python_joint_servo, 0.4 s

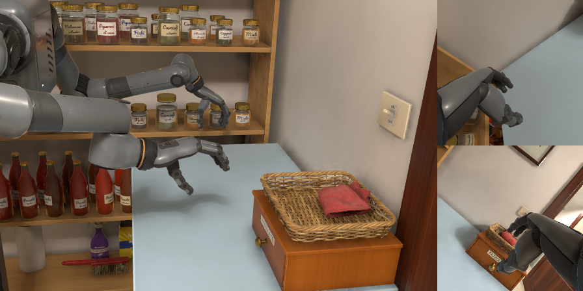R joints -11 90 -17 142 161 38 -83, 477 -229 204, 60 12 -79, 76 19 62, 73, tips 16 2 124, 28 91 125, 6 92 125, -17 91 121. L joints 8 34 -8 105 21 -72 25, 586 344 126, 0 -1 -100, -99 -12 0, 62, tips 17 -7 123, 27 -86 124, 6 -86 125, -16 -86 121. Torso joints 688. Base. Camera 342 -1144 630, 17 92 -36, 99 -16 4
right.servo_j([-0.190, 1.576, -0.295, 2.479, 2.809, 0.663, -1.443])
right.gripper.move(0.073)
right.move_thumb(0.016, 0.002, 0.124)
right.move_index(0.028, 0.091, 0.125)
right.move_middle(0.006, 0.092, 0.125)
right.move_ring(-0.017, 0.091, 0.121)
left.servo_j([0.148, 0.594, -0.143, 1.831, 0.374, -1.256, 0.445])
left.gripper.move(0.062)
left.move_thumb(0.017, -0.007, 0.123)
left.move_index(0.027, -0.086, 0.124)
left.move_middle(0.006, -0.086, 0.125)
left.move_ring(-0.016, -0.086, 0.121)
torso.move(0.688)
base.move(0.000, 0.000, 0.000)

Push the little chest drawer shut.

finish()
